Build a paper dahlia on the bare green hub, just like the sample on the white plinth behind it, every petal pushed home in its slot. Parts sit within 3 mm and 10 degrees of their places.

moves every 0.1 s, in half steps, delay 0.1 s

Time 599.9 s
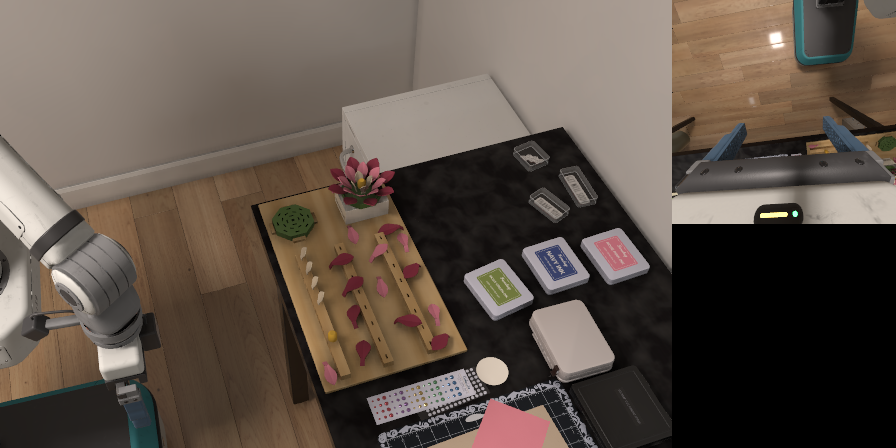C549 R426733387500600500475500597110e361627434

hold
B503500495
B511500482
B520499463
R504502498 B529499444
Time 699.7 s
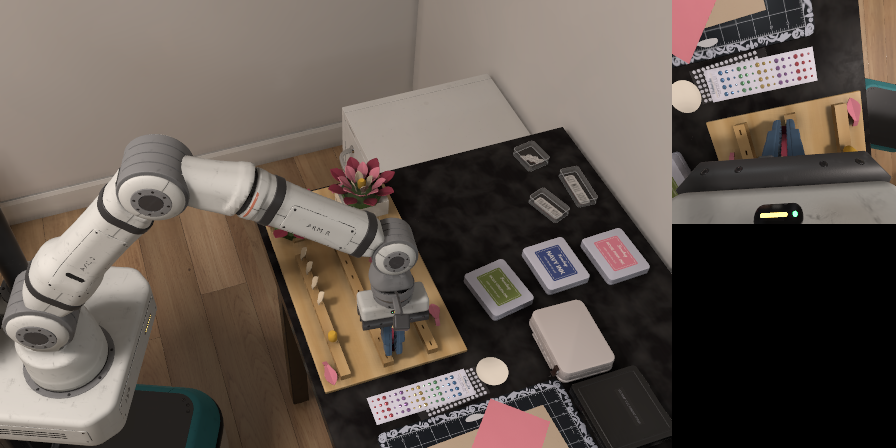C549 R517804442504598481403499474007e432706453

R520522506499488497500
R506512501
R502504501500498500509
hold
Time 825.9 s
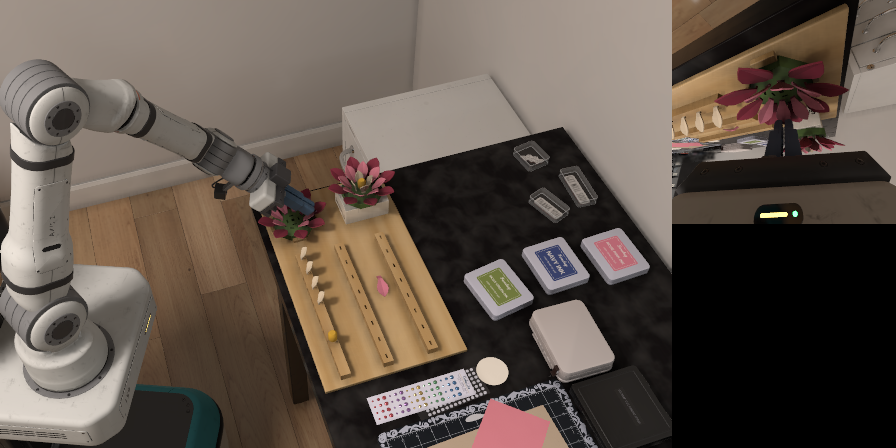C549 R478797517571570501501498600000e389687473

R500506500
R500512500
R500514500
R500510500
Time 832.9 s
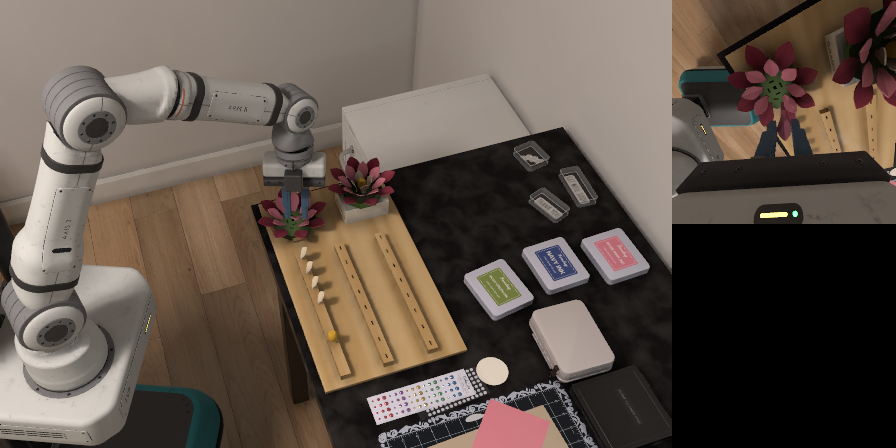C549 R470793509498598479600501496020e402691474

R490528508
R499516502499500502500
hold
R500500500
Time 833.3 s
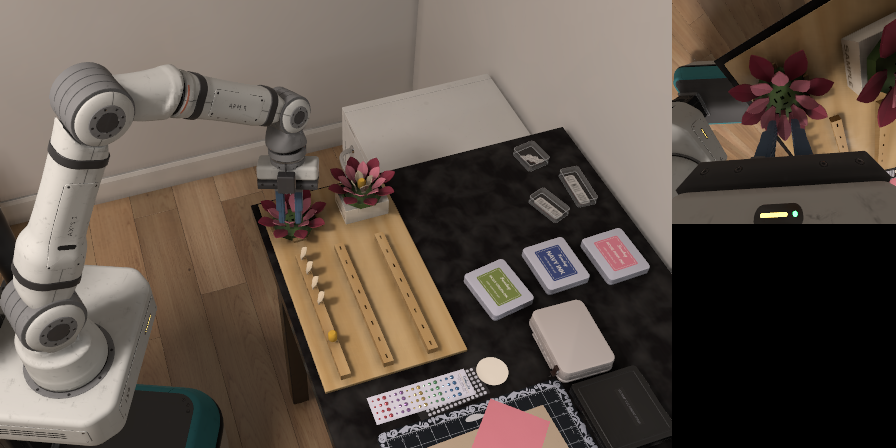C549 R468798511498596473600500495020e403693479

hold
hold
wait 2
R501502498502500501500
R501506498503498502500
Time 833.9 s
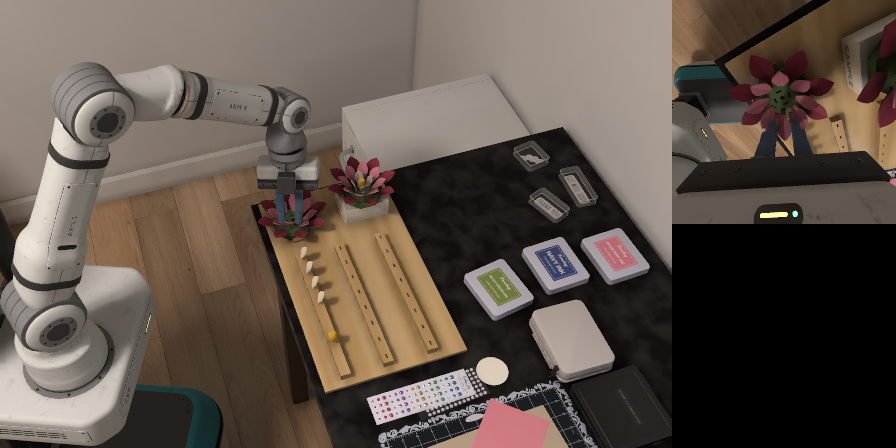C549 R468798511498597474600501495020e404693479

R501506498
R500504500
R500504500
R500506500
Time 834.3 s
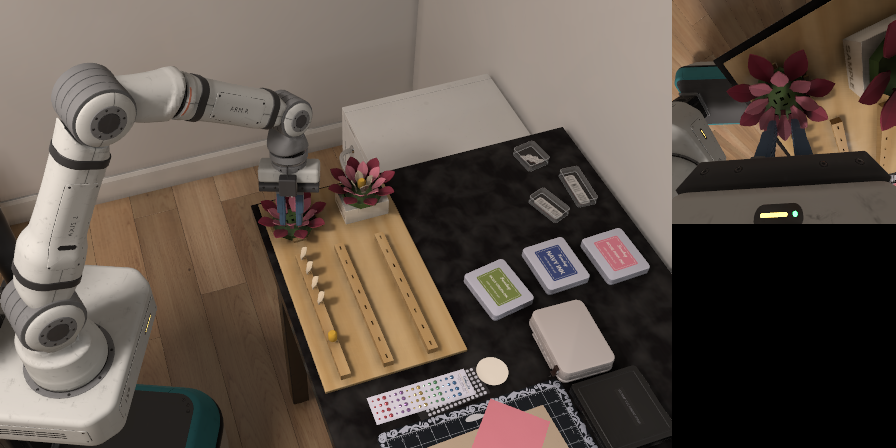C549 R468799510498597475600501496020e404693479

hold
hold
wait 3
R500500500498500499500
hold
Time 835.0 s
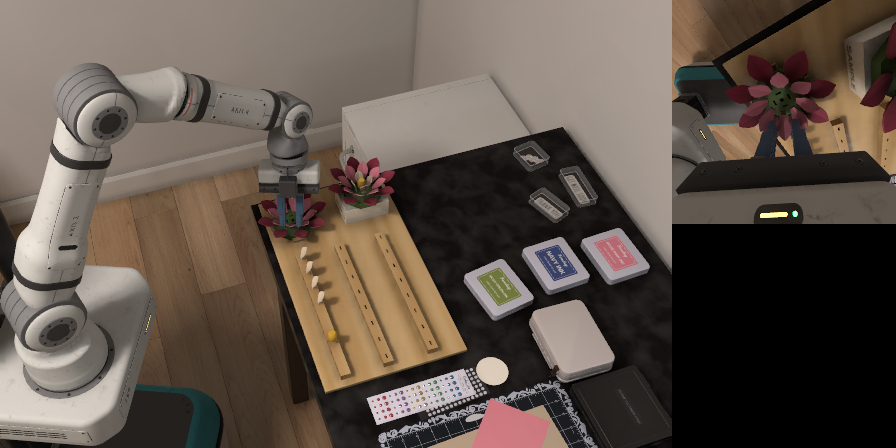C549 R468800510498597475600501496020e404694479

R500500500498502499500
R500500500
hold
R500500500500500500503
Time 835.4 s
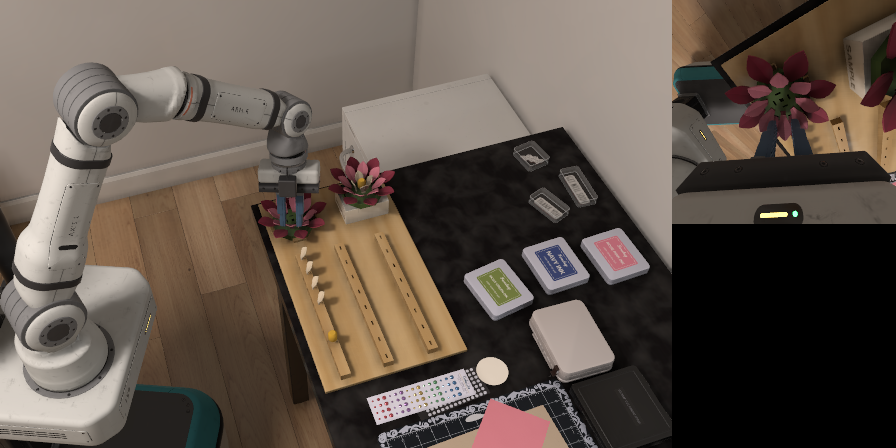C549 R468800511498597474600501495020e404694479

hold
R500498500
R499494502
R501488503
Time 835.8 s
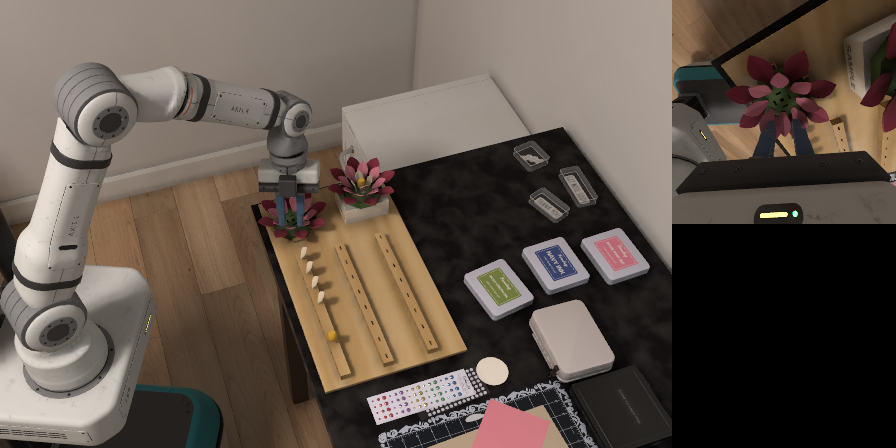C549 R468799511498597474600501495023e404694479

R501490503
hold
hold
R500500500500500500497
hold
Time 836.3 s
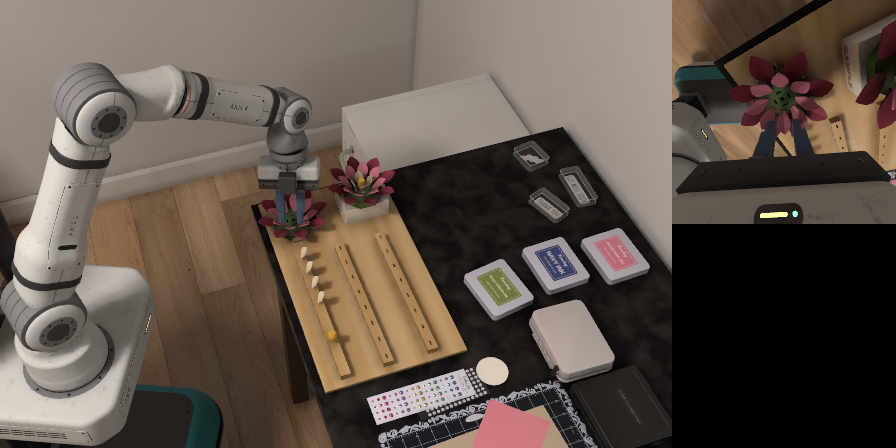C549 R468798511498597474600501495023e404693479

hold
R500500500500500500497
hold
R500500500500500500497
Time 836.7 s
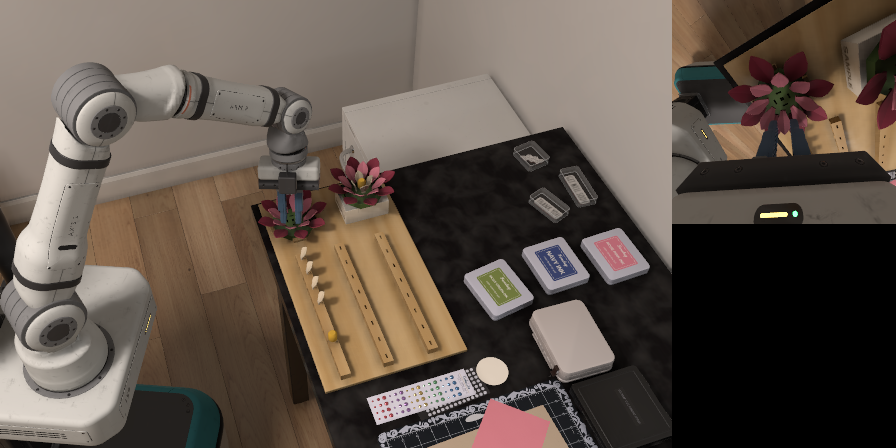C549 R468798511498597474600501495017e404693479

hold
R500498500500500500497
hold
R500500500500500500497
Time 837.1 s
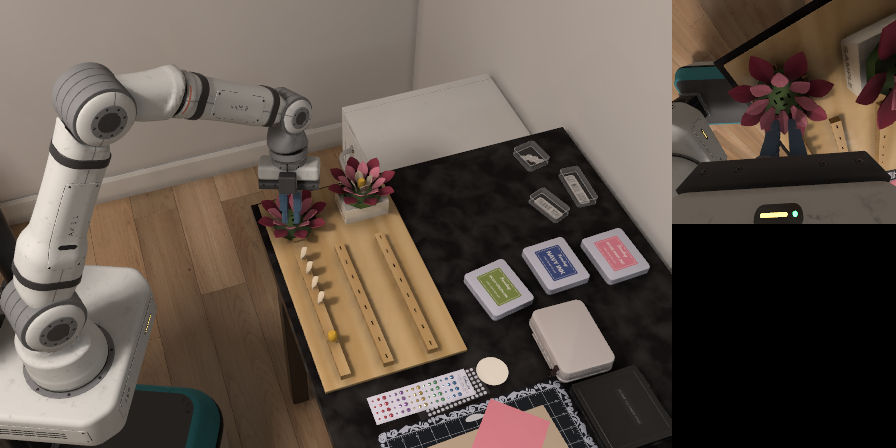C549 R468798511498597474600501495011e404693479

hold
R500500500500500500497
hold
hold
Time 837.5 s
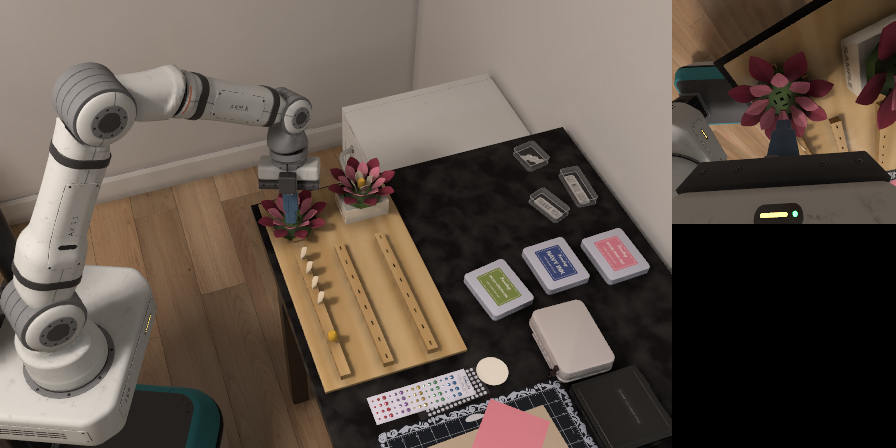C549 R468798511498597474600501495000e404693479

R500502500
R500510500
R500514500
R500512500
R498506499
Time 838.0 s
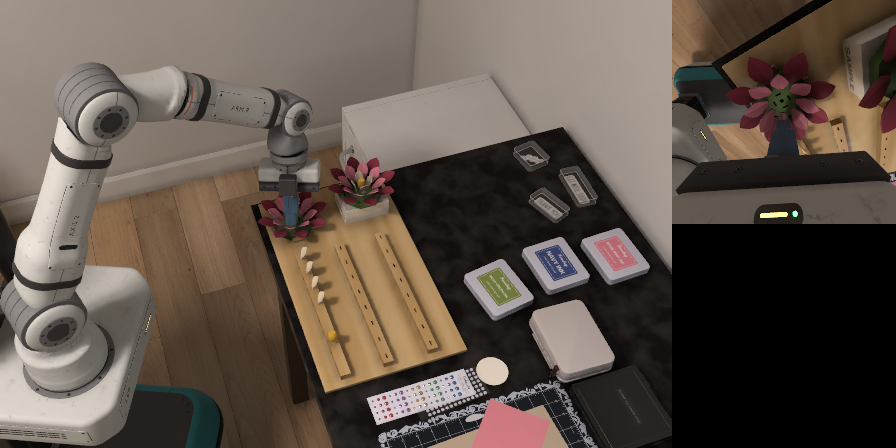C549 R468800511498597474600501495000e405694480

hold
hold
R500500500
hold
R501492498500498500500
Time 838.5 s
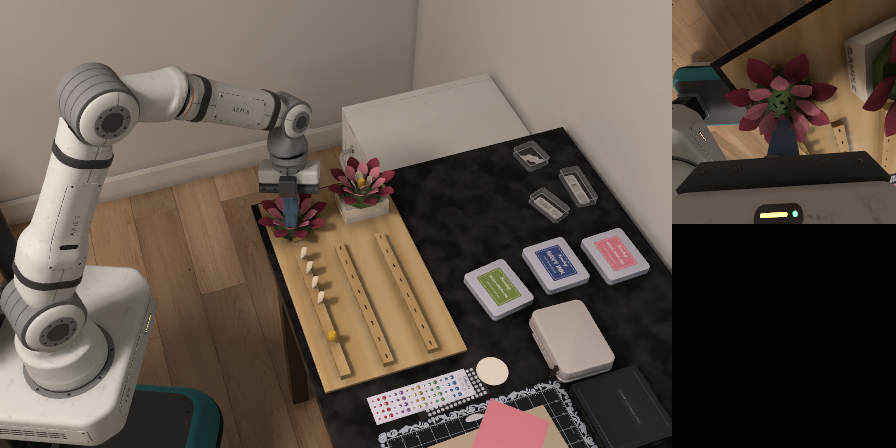C549 R468801511498597474600501495000e405694480

R500476496500494500500
R504470486502482504525
R509478470506464506500
R512488458509448508500
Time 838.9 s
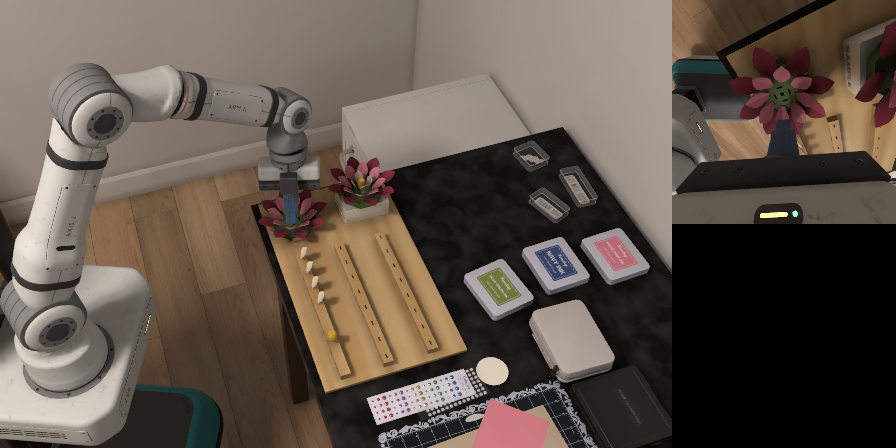C549 R469796509499597475600502505002e403693478

R514492452509440508500
R515494450509436508500
R516496449507434507500
R514496447508434505500
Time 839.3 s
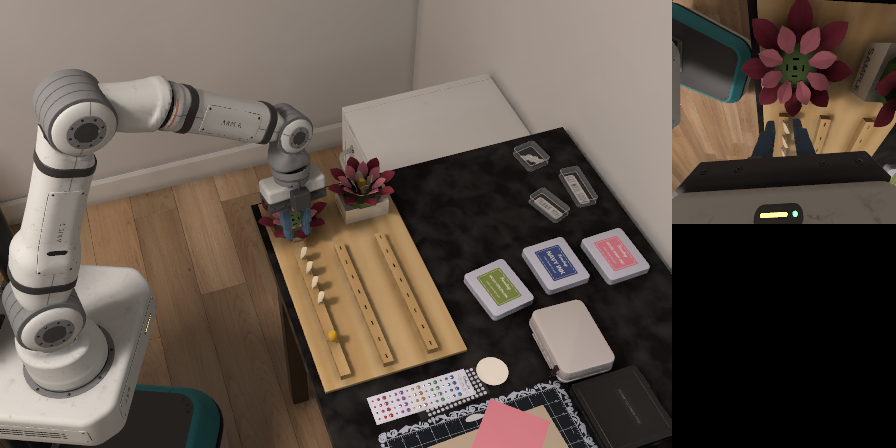C549 R472795497503599484584506554025e399689469

R516494449508434503500
R516494449506432501500
R516496449504432500500
R516496449504434500500
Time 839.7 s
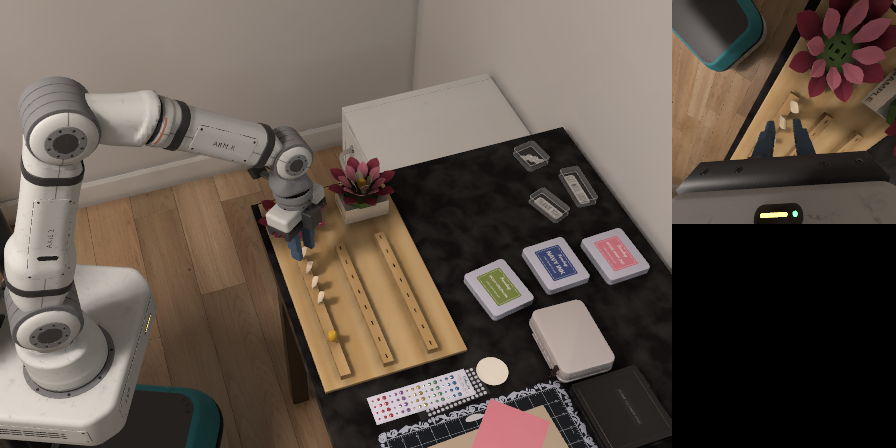C549 R476794486508599492547503588025e396687463

R514496447504434498500
R514494447502434497500
R515494450502434497500
R514498455503438495500
